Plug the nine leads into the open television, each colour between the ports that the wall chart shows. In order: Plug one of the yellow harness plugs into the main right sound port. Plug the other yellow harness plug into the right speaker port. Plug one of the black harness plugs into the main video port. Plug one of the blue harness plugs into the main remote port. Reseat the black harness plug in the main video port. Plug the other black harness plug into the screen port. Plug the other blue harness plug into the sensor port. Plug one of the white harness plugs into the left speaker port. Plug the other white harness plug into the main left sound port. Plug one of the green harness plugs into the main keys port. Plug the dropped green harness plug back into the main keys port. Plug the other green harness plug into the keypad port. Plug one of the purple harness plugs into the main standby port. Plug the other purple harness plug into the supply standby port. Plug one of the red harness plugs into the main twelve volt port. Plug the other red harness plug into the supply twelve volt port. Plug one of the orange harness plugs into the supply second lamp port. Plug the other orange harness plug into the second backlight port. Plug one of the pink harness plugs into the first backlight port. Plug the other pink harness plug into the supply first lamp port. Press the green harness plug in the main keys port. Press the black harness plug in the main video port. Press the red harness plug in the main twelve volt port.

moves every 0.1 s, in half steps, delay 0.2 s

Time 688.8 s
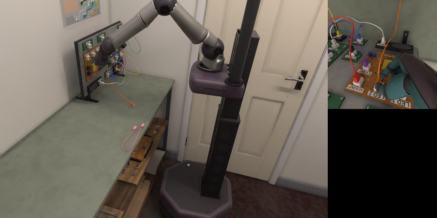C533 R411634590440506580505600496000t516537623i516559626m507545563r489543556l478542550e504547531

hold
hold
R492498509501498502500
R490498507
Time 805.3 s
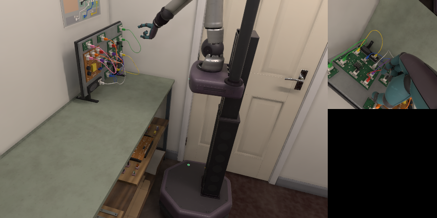C533 R472603628408520534526596514029t515516624i515578626m506543574r490540566l479539559e565513556

R444482381468476497500
R438490383468478497500
R446490397472484498500
R462488415480488497500
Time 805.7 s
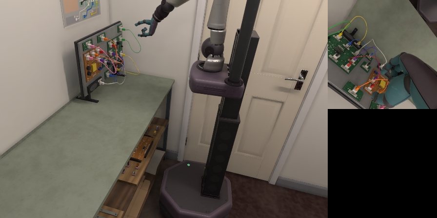C533 R466598609405527516527596503029t515516624i515578626m506543574r490540566l479539559e569513554

R480490446487492500500
hold
hold
hold
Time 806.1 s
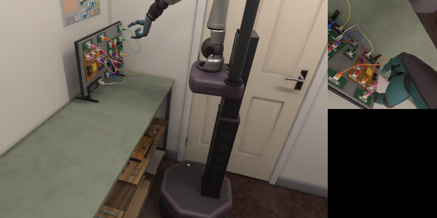C533 R460597596405529507529596494029t515516624i515578626m506543574r490540566l479539559e569513554

hold
hold
hold
hold
R501500504
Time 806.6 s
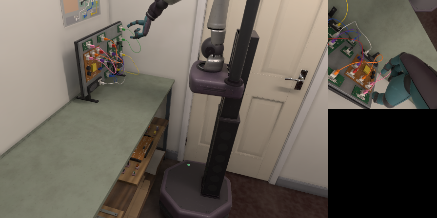C533 R460597595404529506528596493029t515516624i515578626m506543574r490540566l479539559e569513554

hold
hold
hold
hold
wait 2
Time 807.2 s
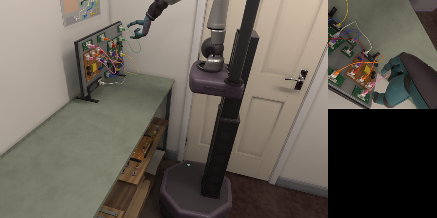C533 R459597595404529506528596493029t515516624i515578626m506543574r490540566l479539559e568513554

hold
hold
hold
hold
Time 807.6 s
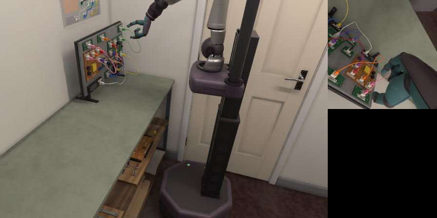C533 R459597595404529506528596493029t515516624i515578626m506543574r490540566l479539559e568513554

hold
hold
hold
hold
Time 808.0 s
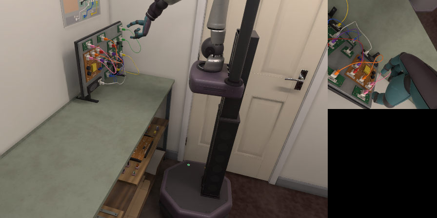C533 R459597595404529506528596493029t515516624i515578626m506543574r490540566l479539559e568513554

done
